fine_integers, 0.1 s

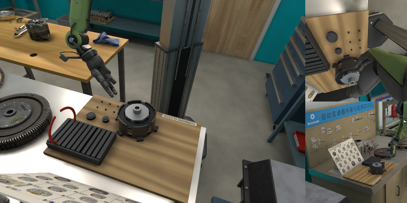R 88 -503 149, 97 9 -22, -24 41 -88, 58, tips 15 10 125, 23 82 126, 6 83 125, -10 40 66. Base. Camera 654 -703 617, -61 44 -66, 53 84 7
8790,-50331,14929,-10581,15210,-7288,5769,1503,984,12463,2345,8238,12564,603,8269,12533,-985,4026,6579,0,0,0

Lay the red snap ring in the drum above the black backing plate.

8946,-52511,15180,-8529,17301,-6577,3834,1497,2033,12451,2344,7098,12565,602,7066,12532,-987,4026,6590,-7,0,-4
